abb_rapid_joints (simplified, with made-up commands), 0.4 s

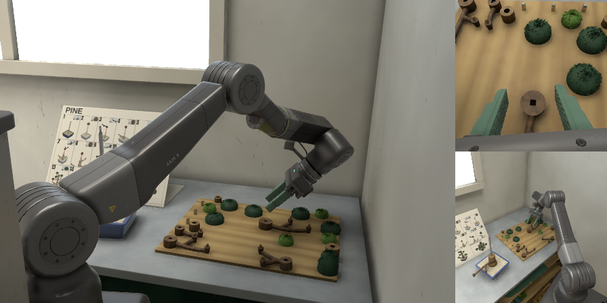R joints 42 72 34 34 104 49, 559 -367 86, 2 70 -71, 100 -3 0, 53. Torso joints 465. Base. Camera -518 -308 555, 95 5 -29, 6 -100 2
MoveAbsJ [42.3,71.8,33.9,33.6,104.3,49.1], v10, fine, tool0;
g_MoveTo 53.0;
Set_torso [464.8];
Set_base [0.0,0.0,0.0];

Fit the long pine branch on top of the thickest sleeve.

MoveAbsJ [41.9,75.3,35.1,33.3,100.2,47.0], v150, fine, tool0;
Set_base [-0.1,0.0,0.0];
